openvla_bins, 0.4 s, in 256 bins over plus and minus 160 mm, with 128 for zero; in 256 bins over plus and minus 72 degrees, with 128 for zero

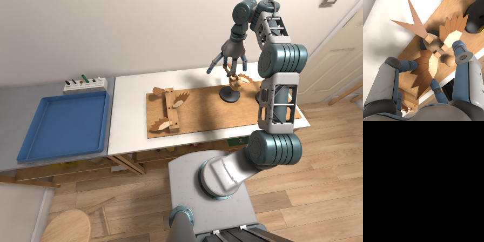R 242 -271 753, 1 55 83, 10 83 -55, 49, tips 0 -33 156, 98 0 155, 0 35 157, -99 0 155. Base. Head -8 61. Camera 737, 0 -48 -87

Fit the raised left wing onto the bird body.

128 128 128 128 128 128 81 128 116 132 128 128 128 128 147 135 128 128 128 128 128 128 128 128
